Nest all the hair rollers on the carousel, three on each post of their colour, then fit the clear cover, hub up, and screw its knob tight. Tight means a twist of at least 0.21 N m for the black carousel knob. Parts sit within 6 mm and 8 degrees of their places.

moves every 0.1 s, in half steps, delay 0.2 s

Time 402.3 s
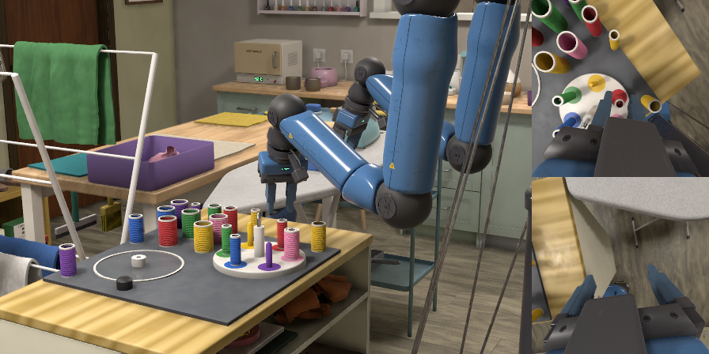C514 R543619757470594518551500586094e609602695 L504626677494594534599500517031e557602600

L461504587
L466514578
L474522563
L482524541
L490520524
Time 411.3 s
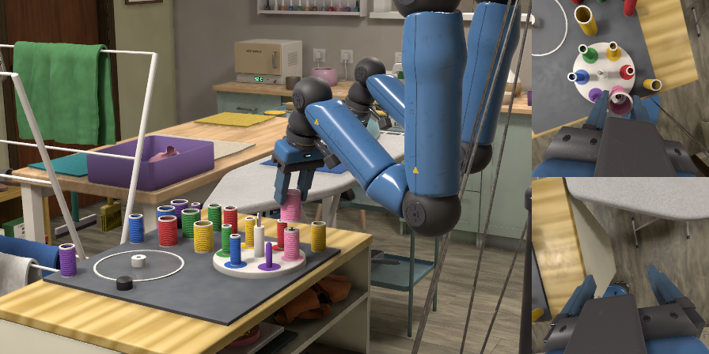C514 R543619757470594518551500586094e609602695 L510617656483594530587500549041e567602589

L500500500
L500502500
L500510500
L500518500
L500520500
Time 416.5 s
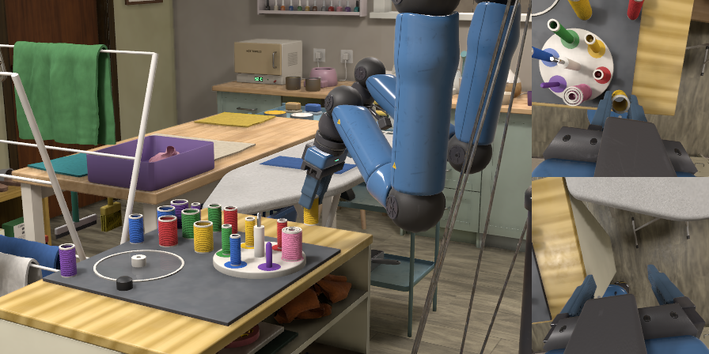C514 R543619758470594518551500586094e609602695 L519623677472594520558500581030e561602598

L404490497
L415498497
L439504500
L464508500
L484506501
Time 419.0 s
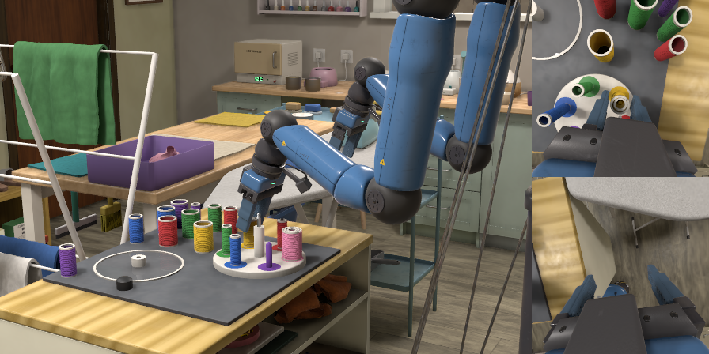C514 R543620758470594518551500586094e609602695 L488637677472594520558500582040e553601605

L500482500
L498464502
L492450511
L479448524
L461464547
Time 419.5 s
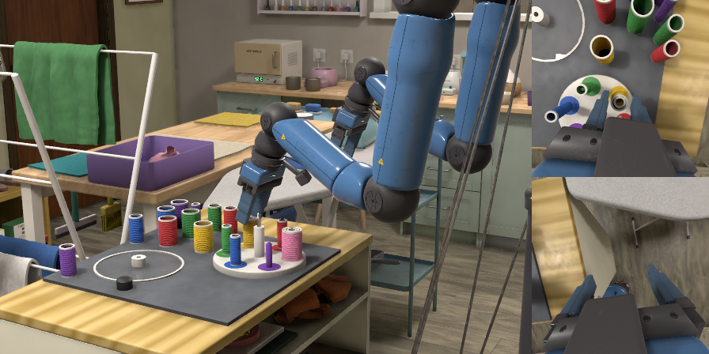C514 R543619758470594518551500586094e609602695 L488631677472594520558500581040e552601606

L448490569
L455500584
L468502590
L485514585
L499524571502500502500
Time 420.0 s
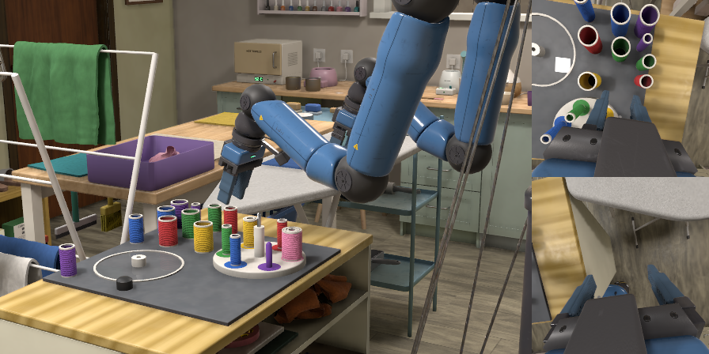C514 R543620758471594518551500586094e609602695 L477626694473594519558500582040e541596621

L506526548
L506522527
L506512513
hold
hold
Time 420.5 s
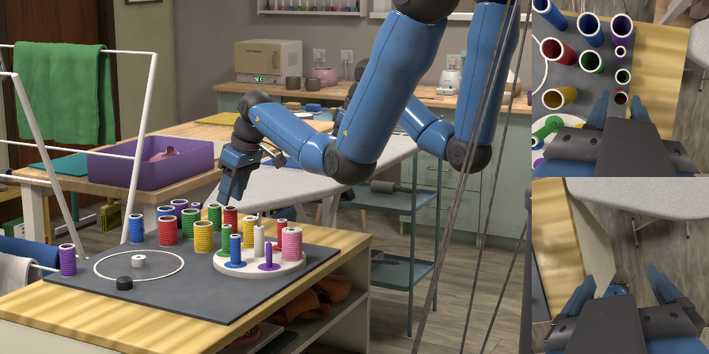C514 R543620758470594518551500586094e609602695 L477631709472594520558500582040e537590631

hold
L500518500
L500536500
L500538498
L500530498500500500488
L500520500
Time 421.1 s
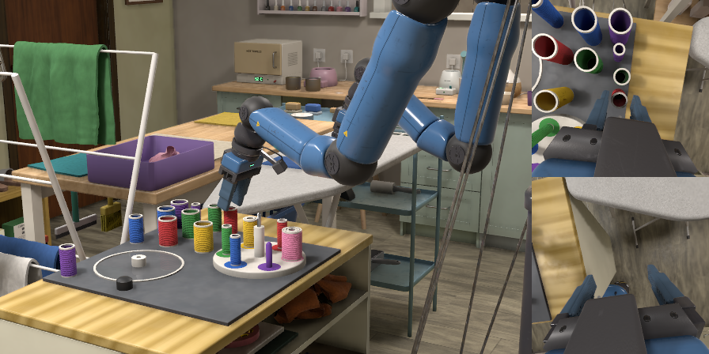C514 R543620758470594518551500586094e609602695 L477635709472594520558500582040e537590631

L502510500
hold
hold
hold
L500496500
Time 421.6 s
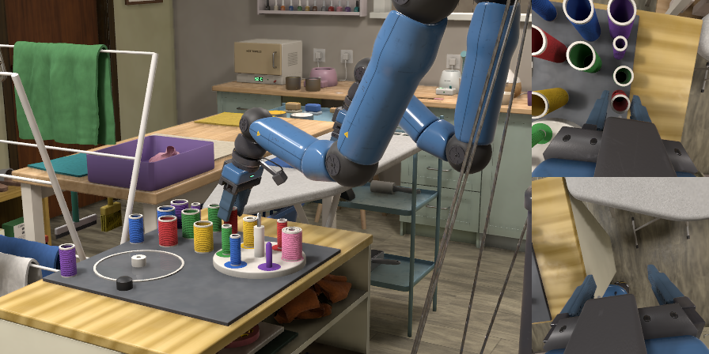C514 R543620758471594518551500586094e609602695 L477640709472594520558500582040e538591630

L500482500
L502464498
L510444486
L522432472
L534430456
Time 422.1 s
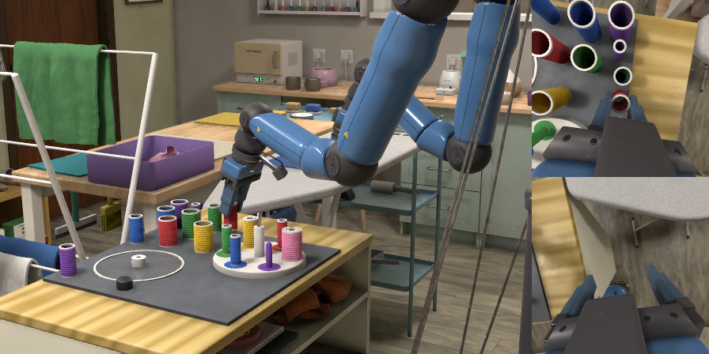C514 R543620758471594518551500586094e609602695 L477638709472594520558500582030e538591631

L544436444
L552450433
L555464426
L559480424
L561494424
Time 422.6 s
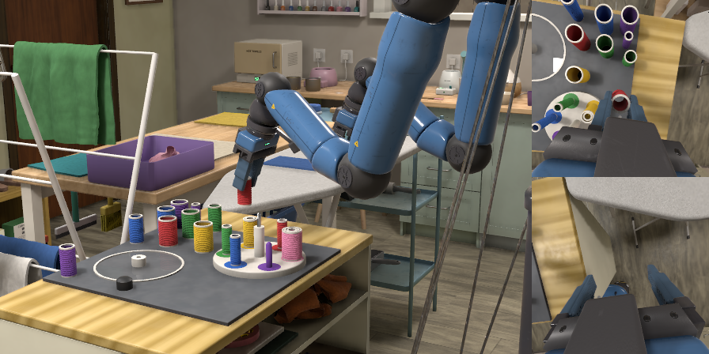C514 R543620758470594518551500586094e609602695 L487619696472594521558500581030e544596622

L557500428
L550502435
L535508454
L520510473
L508508489
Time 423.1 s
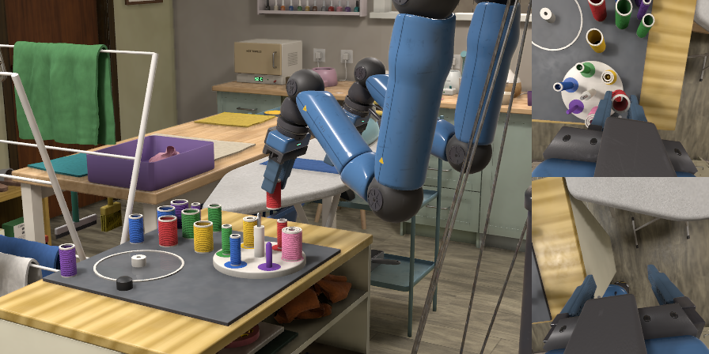C514 R543619758470594518551500586094e609602695 L502616676472594521558500581030e555601605

hold
hold
hold
L502510500
L502520500
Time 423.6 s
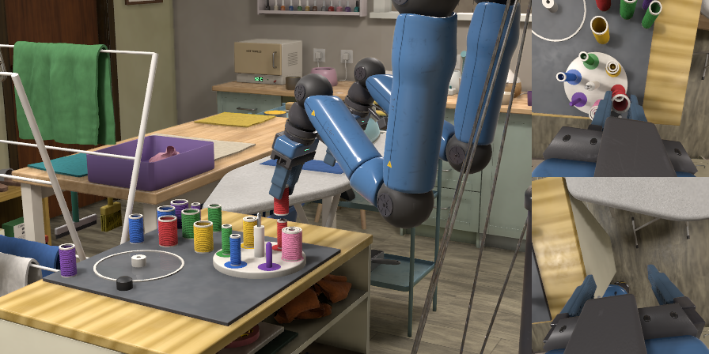C514 R543620758471594518551500586094e609602695 L505618672472594520558500582030e558602601

L502522500
L500520500
L500512500
hold
hold
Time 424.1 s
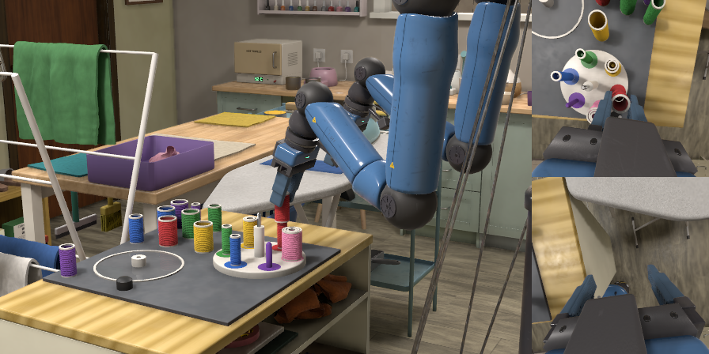C514 R543620758470594518551500586094e609602695 L505622672472594520558500582030e559602599

hold
L500540500
L500578500
L500568498
L500538498500500500510
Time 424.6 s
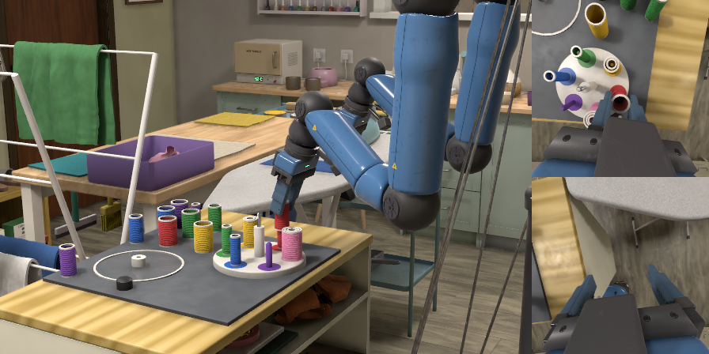C514 R543620758470594518551500586094e609602695 L505629673472594520558500582030e560602598

L502516500
L502504500
hold
hold
hold
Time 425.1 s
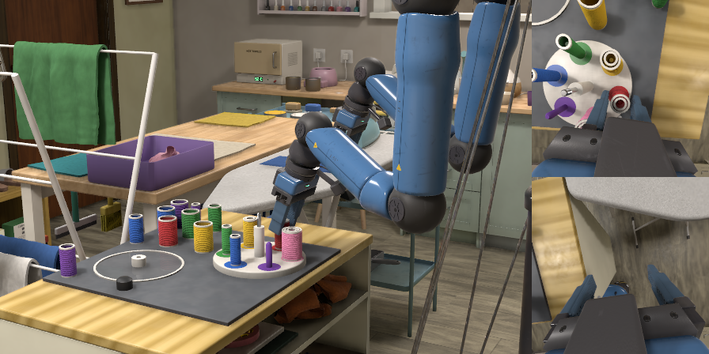C514 R543620758470594518551500586094e609602695 L505637672472594520558500582040e562602595

L500484500
L498466502
L491450509
L481446521
L460464543
L443488564
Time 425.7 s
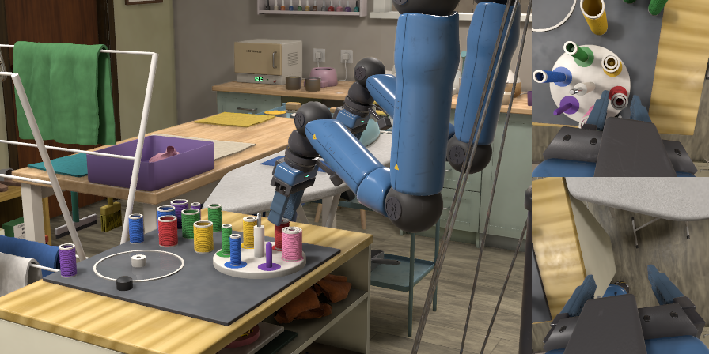C514 R543619758470594518551500586094e609602695 L505632673472594520558500581040e560602597

L434498571
L435500573
L437500573
L436498571
L436500571
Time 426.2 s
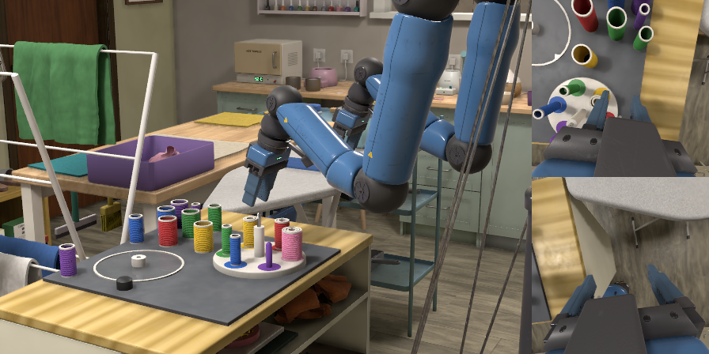C514 R543620758471594518551500586094e609602695 L490626690472594519558500582040e548598616

L438504571
L443514564
L454522552
L469522535
L483518521
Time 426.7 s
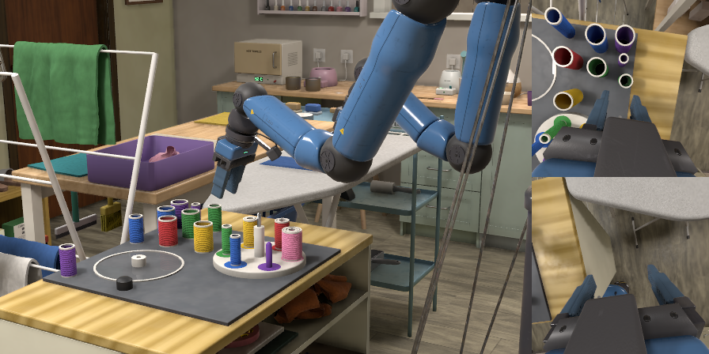C514 R543620758471594518551500586094e609602695 L472627709472594519558500582040e534588634

L493512509
hold
hold
hold
L500518500
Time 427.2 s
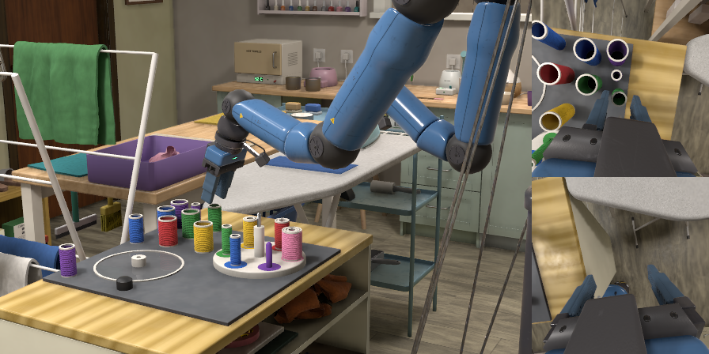C514 R543620758471594518551500586094e609602695 L468631714472594520558500582040e530584638

L500536500
L500538498
L500530498500500500488
L500520500
L500508500
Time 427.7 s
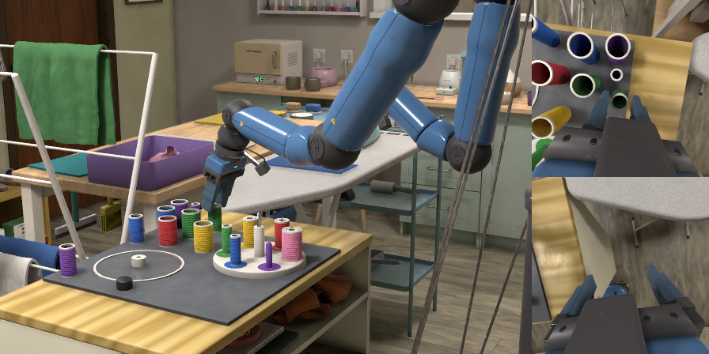C514 R543620758471594518551500586094e609602695 L468637714472594520558500582040e531584638

hold
L502500500
hold
L500496500
L500480500
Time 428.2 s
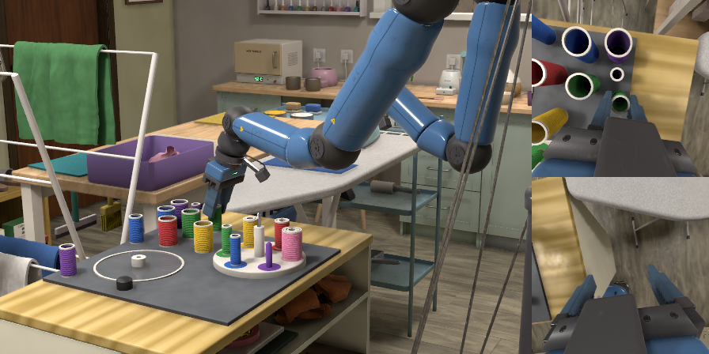C514 R543620758470594518551500586094e609602695 L468640714472594520558500582031e531584638

L499462496
L504444477
L509430456
L512428435
L514436421
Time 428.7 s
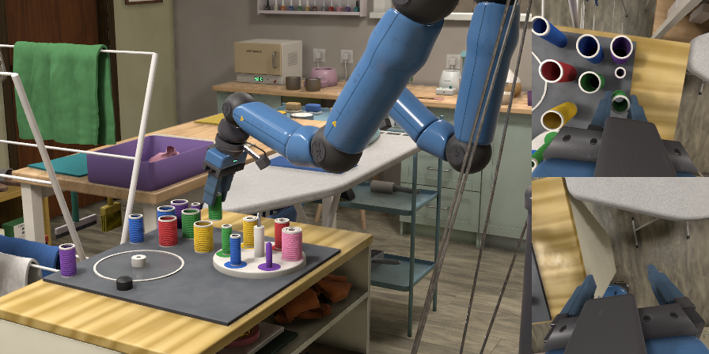C514 R543620758471594518551500586094e609602695 L468630711472594520558500582031e531585636

L516452408
L517468402
L516484398
L518494396
L519500402
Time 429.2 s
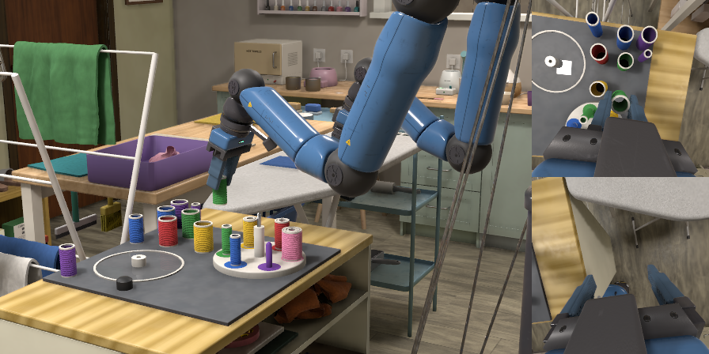C514 R543620758470594518551500586094e609602695 L472617688472594520558500581031e537594623

L517502414
L512506437
L506510463
L501508484
L499502496
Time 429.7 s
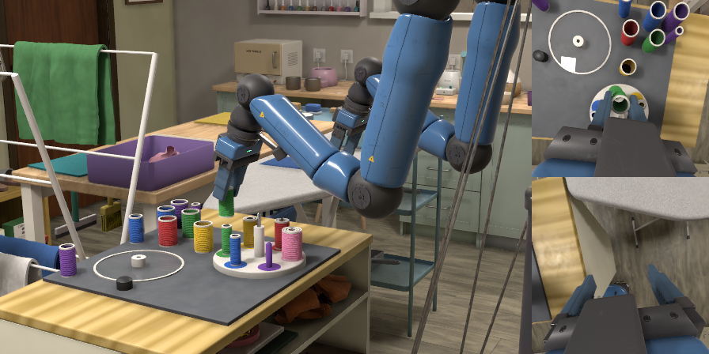C514 R543619757470594518551500586094e609602695 L476617665472594520558500581031e546600608

hold
hold
L500510500
L500520500
L502522500
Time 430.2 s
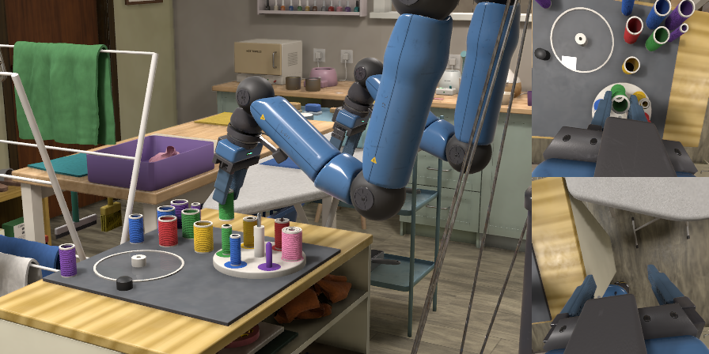C514 R543620758471594518551500586094e609602695 L476618664472594520558500581031e547600607

L500518500
L500510500
hold
hold
hold
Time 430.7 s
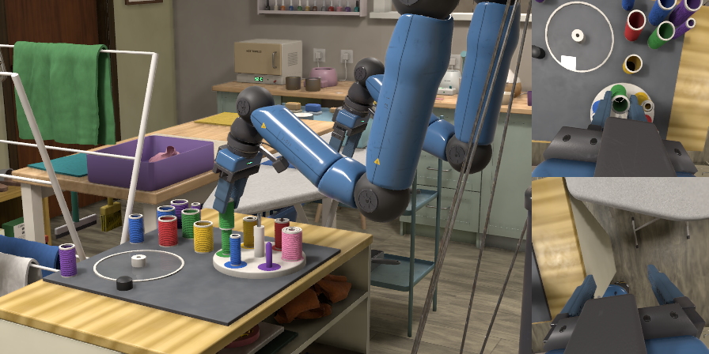C514 R543620758471594518551500586094e609602695 L476623664472594520558500581031e548600606

L500542500
L500578500
L502568500
L500538500500500500510
L500518498
hold
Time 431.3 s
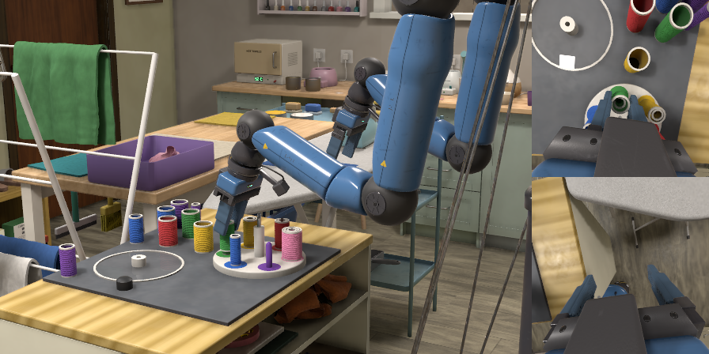C514 R543620758471594518551500586094e609602695 L476635664472594520558500581031e551601603

hold
hold
hold
L500484500
L500468502
L493450509
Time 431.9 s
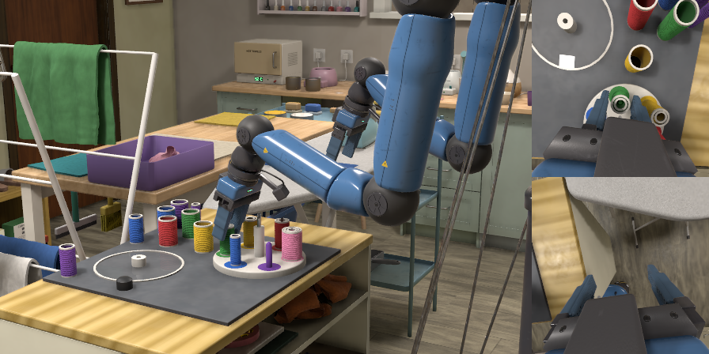C514 R543620758471594518551500586094e609602695 L476636664472594519558500582041e552601603

L485444519500500500510
L466462540
L451488558
L452512556
L462528544
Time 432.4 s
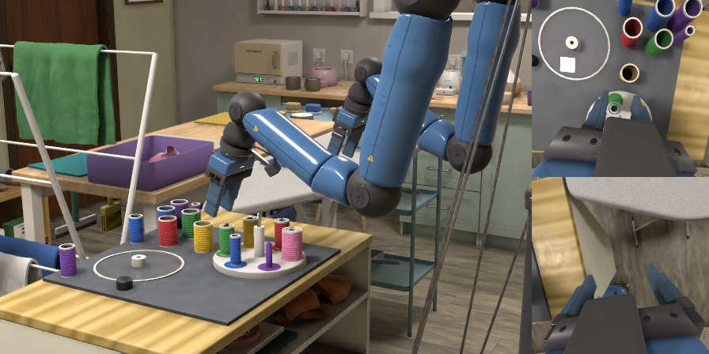C514 R543619757470594518551500586094e609602695 L471625671472594520558500581049e545599609

L478528528
L488520514
L495510505
hold
hold
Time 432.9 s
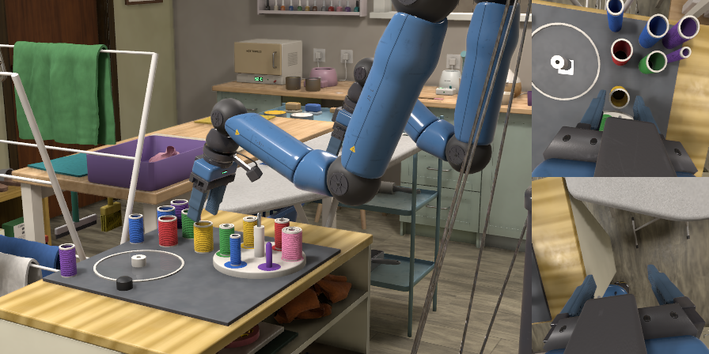C514 R543620758471594518551500586094e609602695 L463631680472594519558500582051e537596616

hold
L500518500
L502536500
L502538498
L500530498502500500487
L500518500
